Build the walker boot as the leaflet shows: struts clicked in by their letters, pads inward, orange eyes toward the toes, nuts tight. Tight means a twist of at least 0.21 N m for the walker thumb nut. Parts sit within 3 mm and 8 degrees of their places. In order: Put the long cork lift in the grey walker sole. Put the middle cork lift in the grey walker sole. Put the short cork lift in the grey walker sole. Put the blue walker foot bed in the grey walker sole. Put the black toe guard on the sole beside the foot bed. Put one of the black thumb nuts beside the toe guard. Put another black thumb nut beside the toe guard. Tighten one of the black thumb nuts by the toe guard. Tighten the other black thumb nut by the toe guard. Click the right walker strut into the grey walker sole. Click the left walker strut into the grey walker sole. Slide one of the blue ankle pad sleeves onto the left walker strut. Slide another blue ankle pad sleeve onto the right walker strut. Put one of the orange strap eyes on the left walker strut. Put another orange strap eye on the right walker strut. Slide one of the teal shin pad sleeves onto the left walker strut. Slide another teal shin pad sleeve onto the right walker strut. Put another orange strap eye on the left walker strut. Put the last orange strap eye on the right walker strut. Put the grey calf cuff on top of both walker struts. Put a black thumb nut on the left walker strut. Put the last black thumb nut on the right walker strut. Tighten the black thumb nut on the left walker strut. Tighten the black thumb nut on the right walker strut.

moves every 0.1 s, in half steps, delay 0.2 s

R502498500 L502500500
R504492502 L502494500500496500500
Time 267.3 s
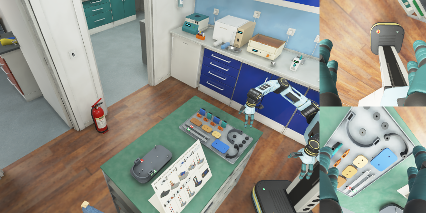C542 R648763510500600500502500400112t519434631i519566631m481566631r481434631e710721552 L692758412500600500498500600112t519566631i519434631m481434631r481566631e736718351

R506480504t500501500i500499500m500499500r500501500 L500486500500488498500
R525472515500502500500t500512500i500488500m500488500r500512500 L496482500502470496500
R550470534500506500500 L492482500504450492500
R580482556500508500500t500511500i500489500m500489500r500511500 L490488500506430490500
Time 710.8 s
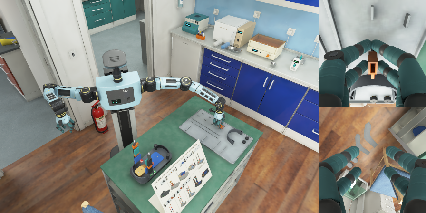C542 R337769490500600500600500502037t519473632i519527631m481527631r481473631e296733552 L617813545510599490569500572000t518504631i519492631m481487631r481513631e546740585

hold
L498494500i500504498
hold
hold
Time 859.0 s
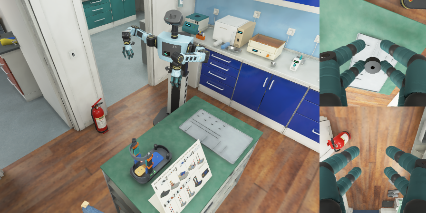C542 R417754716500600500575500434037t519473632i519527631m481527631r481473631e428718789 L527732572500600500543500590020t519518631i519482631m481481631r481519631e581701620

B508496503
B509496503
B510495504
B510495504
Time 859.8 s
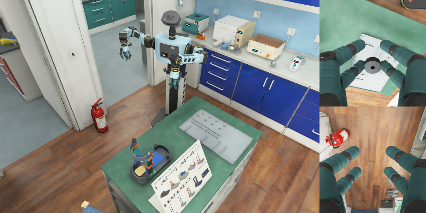C542 R411754709500600500576500435037t519473632i519527631m481527631r481473631e421718782 L523733567500600500542500591020t519518631i519482631m481481631r481519631e577701616

B508496503
Lr500481493 B507497502
B505497502
B504498502
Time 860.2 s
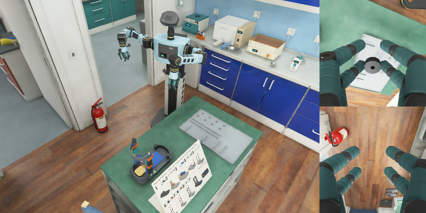C542 R408754705500600500577500436037t519473632i519527631m481527631r481473631e417718779 L522733565500600500541500591020t519518631i519482631m481481631r481519631e575701615

hold
Lm500519493
B501500500
B502499501
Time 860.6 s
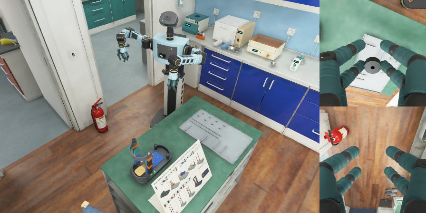C542 R407754704500600500577500436037t519473632i519527631m481527631r481473631e416718778 L521732564500600500540500592020t519518631i519482631m481481631r481519631e575701614

B504498502
B505497502
B506497502
B507496503
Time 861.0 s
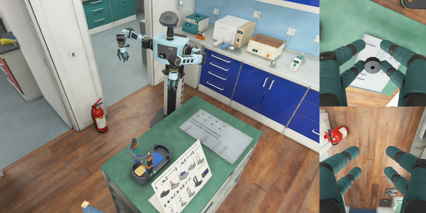C542 R407754703500600500577500437037t519473632i519527631m481527631r481473631e415718777 L521732563500600500540500592020t519518631i519482631m481481631r481519631e574701614

B509496503
B509496504
B509496504
Lr500481492 B510495504
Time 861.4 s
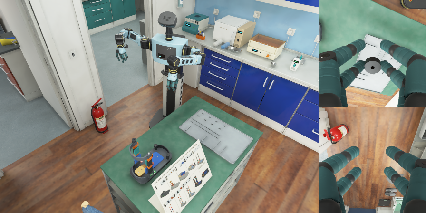C542 R404754700500600500578500437037t519473632i519527631m481527631r481473631e412718774 L520732561500600500539500592020t519518631i519482631m481481631r481519631e572701612

B510495503
B510495504
B509495504
B509496503
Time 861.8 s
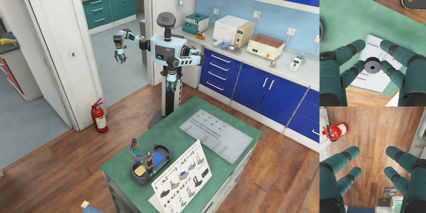C542 R401754696500600500578500438037t519473632i519527631m481527631r481473631e408718770 L518733558500600500538500592020t519518631i519482631m481481631r481519631e570701610

B507496503
B506497503
B505497502
Lm500520493 B504498501
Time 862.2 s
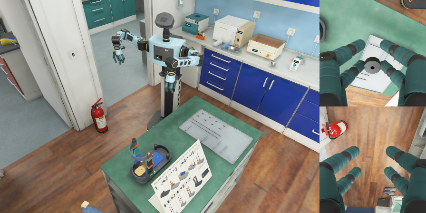C542 R398754692500600500579500439037t519473632i519527631m481527631r481473631e405718766 L516733556500600500538500593020t519518631i519482631m481481631r481519631e568701608

Lr500481493 B503499501
hold
B501500500
B502499501
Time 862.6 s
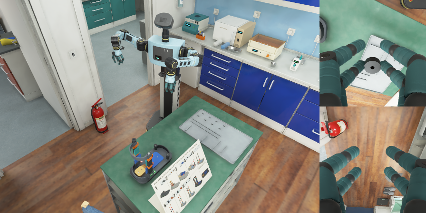C542 R397754690500600500579500439037t519473632i519527631m481527631r481473631e403718764 L516732555500600500537500593020t519518631i519482631m481481631r481519631e567701607

B504498501
B505497502
Lm500520492 B506497502
B507496503
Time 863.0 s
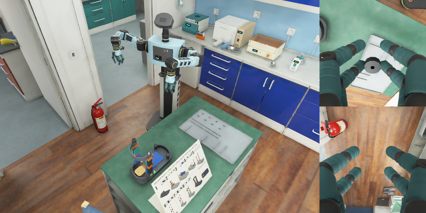C542 R396754690500600500580500439037t519473632i519527631m481527631r481473631e402718763 L516732554500600500537500593020t519518631i519482631m481481631r481519631e566701606

Lr500480492 B508496503
B509496504
B510496504
B510495504
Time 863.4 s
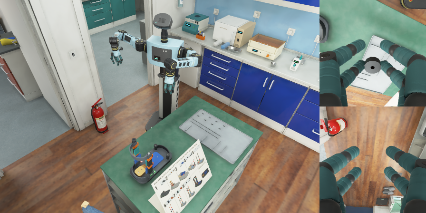C542 R394754687500600500580500440037t519473632i519527631m481527631r481473631e399718761 L514733552500600500536500593020t519518631i519482631m481481631r481519631e565701604

B510495504
B509495504
B509495503
B508496503
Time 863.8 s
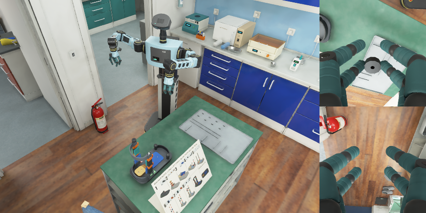C542 R391754682500600500581500441037t519473632i519527631m481527631r481473631e396718756 L513733549500600500535500594020t519518631i519482631m481481631r481519631e563701602

Lm500520491 B507497503
B506497503
B505497502
B504498501
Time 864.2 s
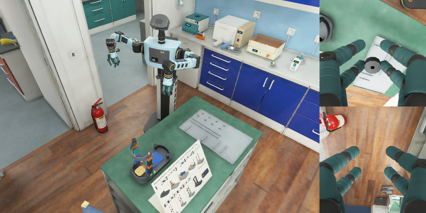C542 R388754679500600500581500442037t519473632i519527631m481527631r481473631e393718753 L511732547500600500534500594020t519518631i519482631m481481631r481519631e561701600

hold
hold
B501500501
Lr500479492 B503499501
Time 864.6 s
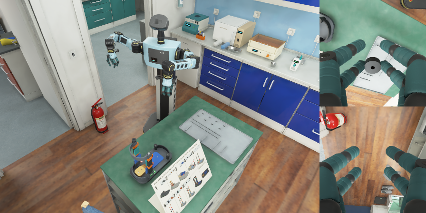C542 R387754677500600500581500442037t519473632i519527631m481527631r481473631e391718751 L510733545500600500534500594020t519518631i519482631m481481631r481519631e560701599

B504498502
B506497502
B507496503
B508496503
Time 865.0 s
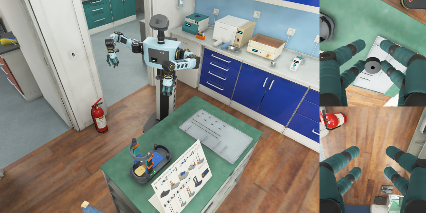C542 R387754676500600500582500442037t519473632i519527631m481527631r481473631e390718750 L511732545500600500534500594020t519518631i519482631m481481631r481519631e560701598

B508496503
B509496503
B510495504
B510495504
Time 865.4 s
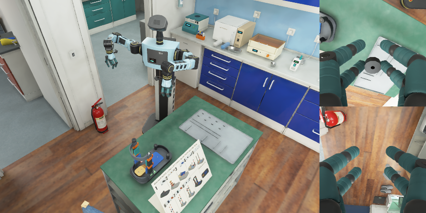C542 R384754673500600500582500443037t519473632i519527631m481527631r481473631e387718747 L509733542500600500533500594020t519518631i519482631m481482631r481519631e558701597

B510495504
B509495504
B509496504
Lm500520492 B508496503
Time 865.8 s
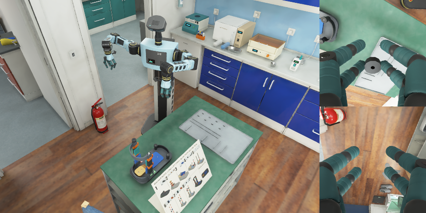C542 R381754668500600500583500444037t519473632i519527631m481527631r481473631e383718743 L508733539500600500532500595020t519518631i519482631m481482631r481519631e556701594

B507497502
B505497502
Lr500478491 B504498502
hold
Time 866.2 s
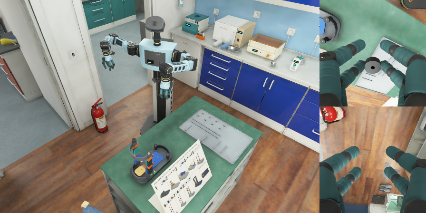C542 R379754664500600500583500445037t519473632i519527631m481527631r481473631e380718739 L506733537500600500531500595020t519518631i519482631m481482631r481519631e554701592

B501500500
B501500500
B502499501
B504498502
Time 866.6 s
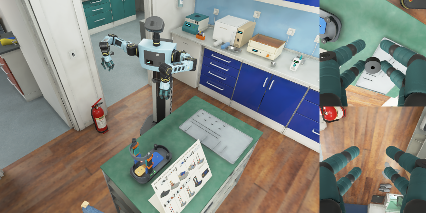C542 R378754664500600500583500445037t519473632i519527631m481527631r481473631e379718738 L506733536500600500531500595020t519518631i519482631m481481631r481519631e554701592

B505497502
B506497502
B507496503
B509496503
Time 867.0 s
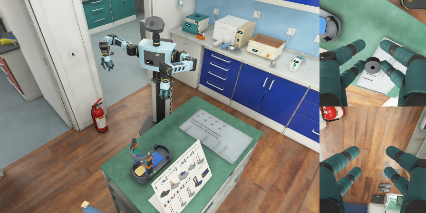C542 R377754662500600500584500445037t519473632i519527631m481527631r481473631e377718736 L506733535500600500530500595020t519518631i519482631m481481631r481519631e553701590

B509495504
B510495504
B510495504
B510496503
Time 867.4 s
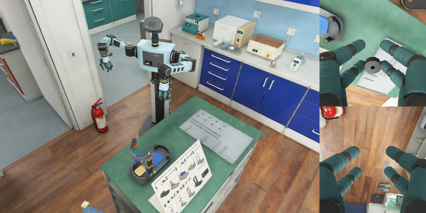C542 R375754659500600500584500446037t519473632i519527631m481527631r481473631e375718733 L505732533500600500529500596020t519518631i519482631m481481631r481519631e551701589

B509496503
B509496504
Lr500477491 B508496504
B507496503
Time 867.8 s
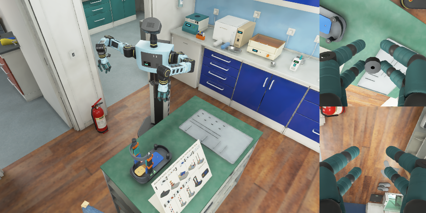C542 R372754654500600500585500447037t519473632i519527631m481527631r481473631e372718728 L503733529500600500528500596020t519518631i519482631m481481631r481519631e549701586

B506497502
B505497502
B504498501
hold
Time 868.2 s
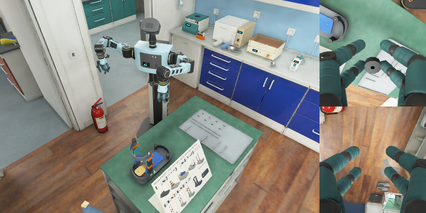C542 R370754650500600500585500448037t519473632i519527631m481527631r481473631e369718724 L502732527500600500527500596020t519518631i519482631m481481631r481519631e548701584

hold
hold
Lr500477490 B501500501
B502499501
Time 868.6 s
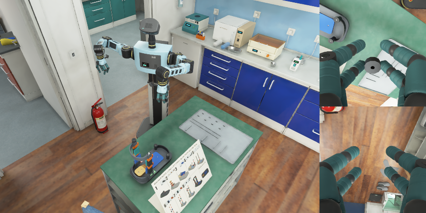C542 R369754649500600500585500448037t519473632i519527631m481527631r481473631e368718724 L501733526500600500527500596020t519518631i519482631m481481631r481519631e547701584

hold
B502499501
B503498502
B504498502
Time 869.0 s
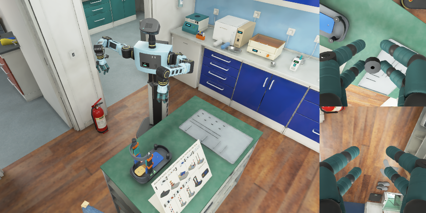C542 R369754649500600500585500448037t519473632i519527631m481527631r481473631e367718723 L501733526500600500527500596020t519518631i519482631m481481631r481519631e547701583

B505498502
B505498502
B505497502
B506497502
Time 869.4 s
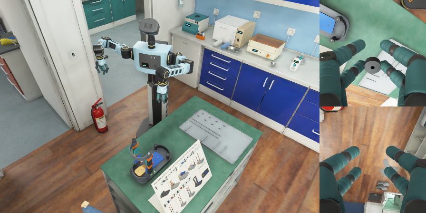C542 R368754647500600500586500448037t519473632i519527631m481527631r481473631e366718721 L501732525500600500527500596020t519518631i519482631m481481631r481519631e546701582

B507497502
B507497503
B507496503
B508496503
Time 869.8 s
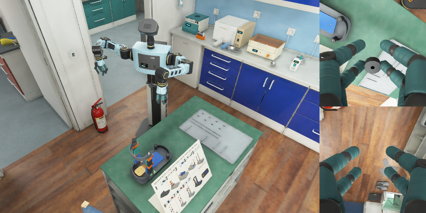C542 R367754645500600500586500449037t519473632i519527631m481527631r481473631e364718719 L500732523500600500526500597020t519518631i519482631m481481631r481519631e545701581

B509496503
B509496503
B509495504
B509495504
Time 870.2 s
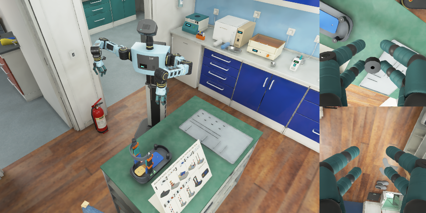C542 R364754640500600500586500450037t519473632i519527631m481527631r481473631e361718714 L499732520500600500525500597020t519518631i519482631m481481631r481519631e543701578

B510495504
B511495504
B512494504
B512494505
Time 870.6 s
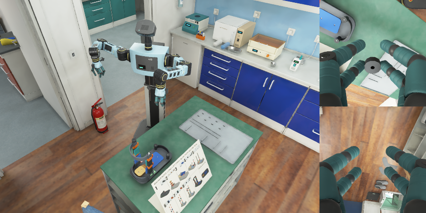C542 R362754637500600500587500450037t519473632i519527631m481527631r481473631e358718711 L498732518500600500524500597020t519518631i519482631m481481631r481519631e542701576

B512494505
B512494505
Lr500477489 B512494505
B513494505
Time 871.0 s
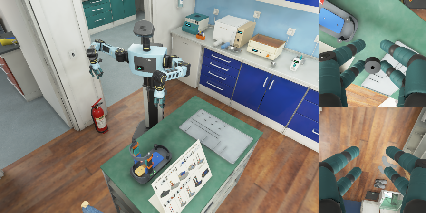C542 R358754630500600500588500452037t519473632i519527631m481527631r481473631e353718704 L496733513500600500523500597020t519518631i519482631m481481631r481519631e539701572

B514493505
B514493505
Lr500478490 B514493506
B514493506
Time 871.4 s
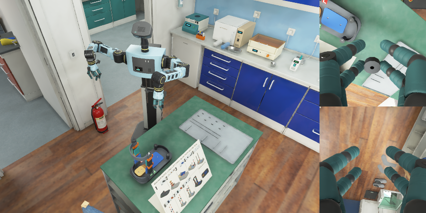C542 R355754624500600500588500453037t519473632i519527631m481527631r481473631e349718697 L495732509500600500521500598020t519518631i519482631m481481631r481518631e536701568

B515493506
Lm500522492 B515493506
Lr500479491 B515493506
Lm500522491 B515492506
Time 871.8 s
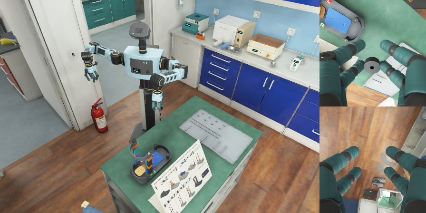C542 R352754618500600500589500454037t519473632i519527631m481527631r481473631e345718692 L493733505500600500520500598020t519518631i519482631m481480631r481518631e535701566

Lm500523491 B516492506
B516492506
B516492506
B516492506
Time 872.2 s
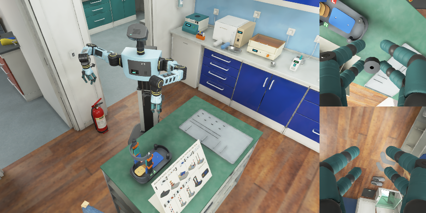C542 R348754610500600500590500456037t519473632i519527631m481527631r481473631e339718682 L491732500500600500518500598020t519518631i519482631m481480632r481518631e531701560

Lm500523490 B517492507
Lr500480492 B517492507
Lm500524490 B517492507
B517492506
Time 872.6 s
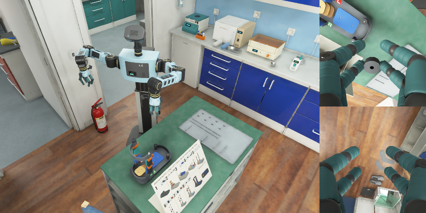C542 R344754602500600500591500458037t519473632i519527631m481527631r481473631e334718674 L490732494500600500516500599020t519518631i519482631m481480632r481518631e528701556

B517492506
B517491507
B517491507
Lm500524490 B517492507
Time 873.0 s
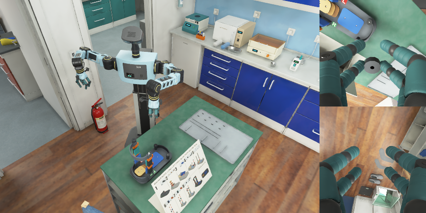C542 R341754594500600500591500459037t519473632i519527631m481527631r481473631e330718668 L488733489500600500515500599020t519518631i519482631m481481631r481518631e526701552

Lr500480492 B517492506
B517492507
Lm500524489 B517491507
B517492507
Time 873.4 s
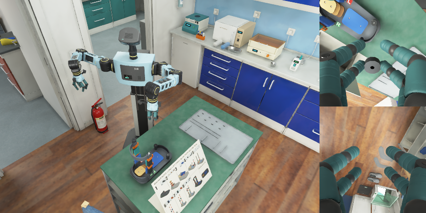C542 R337754586500600500592500461037t519473632i519527631m481527631r481473631e325718659 L487732484500600500513500599020t519518631i519482631m481481631r481518631e523701547

B517492506
B517492506
B517491507
B517491507
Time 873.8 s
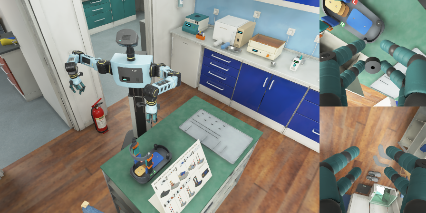C542 R334754576500600500593500463037t519473632i519527631m481527631r481473631e319718648 L485732478500600500511500599020t519518631i519482631m481482631r481519631e520701541

B517492507
B517492506
Lm500523490 B517492506
Lr500479491 B516492506
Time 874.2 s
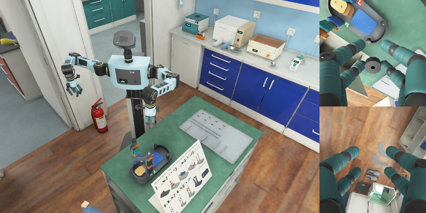C542 R331754569500600500593500464037t519473632i519527631m481527631r481473631e316718642 L484732473500600500509500600020t519518631i519482631m481482631r481519631e518701537

B516492507
B516492507
B516493506
Lr500478491 B515493506
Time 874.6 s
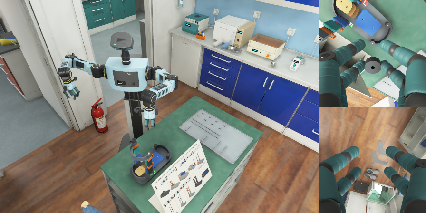C542 R328754561500600500594500466037t519473632i519527631m481527631r481473631e311718633 L482733467500600500507500600020t519518631i519482631m481482631r481519631e516701532

B515493506
B515492506
B515493505
Lm500522490 B514493505
